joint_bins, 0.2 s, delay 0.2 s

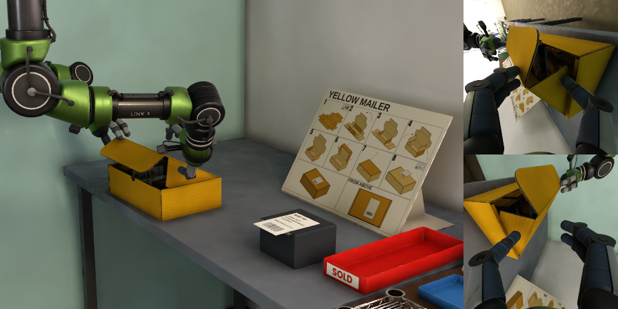R joints 18 -9 96 30 -86 -99, 433 -144 965, 23 91 -36, -1 37 93, 64, tips 0 -42 146, 12 39 147, -12 40 146. L joints 11 -9 92 27 -75 -108, 427 112 929, 12 -90 -43, 21 44 -87, 65, tips 0 42 145, 12 -40 146, -12 -40 147. Torso joints 801. Base. Camera -445 -1479 1398, 59 76 -27, 79 -61 0

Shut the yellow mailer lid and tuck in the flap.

122 127 136 135 106 190 131 128 128 128 128 128 128 128 128 128 128 128 128 128 128 128 123 128 128 128 128 128 128 128 128 128 128 128 128 128
